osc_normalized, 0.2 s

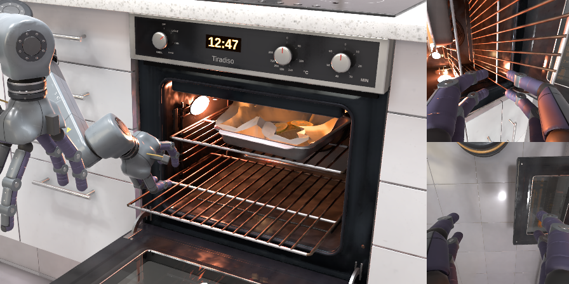R 678 124 783, 0 0 -100, 0 100 0, 151, tips 22 -87 176, 22 87 176, -22 87 176, -22 -87 176. L 569 668 612, 1 79 -61, 0 -61 -79, 35, tips 22 26 176, 22 -29 177, -22 -29 177, -22 26 176. Camera 1398 -569 1234, -45 82 -34, 87 49 1

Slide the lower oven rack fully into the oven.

[-0.001, 0.003, 0.000, 0.000, 0.000, 0.001, -1.00, 0.000, 0.000, 0.000, 0.000, 0.000, 0.000, 0.000, 0.000, 0.000, 0.000, 0.000, 0.000, 0.002, -0.289, -0.054, 0.000, 0.000, 0.001, 0.58, 0.000, 0.000, 0.000, 0.000, 0.000, 0.000, 0.000, 0.008, -0.002, 0.000, 0.000, 0.000]
